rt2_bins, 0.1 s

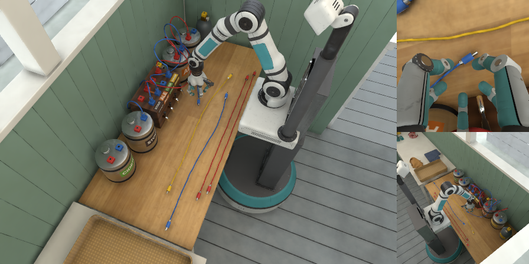R 475 -22 98, -5 0 -100, 93 37 -5, 57, tips 0 -36 147, 35 -11 147, 22 29 147, -21 29 146, -35 -11 146. Base. Camera 66 958 1395, 20 -47 -86, -92 -38 0

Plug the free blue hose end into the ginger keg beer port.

0 128 128 128 128 128 128 163 128 128 128 132 127 130 128 128 128 128 128 128 123 126 129 128 128 128
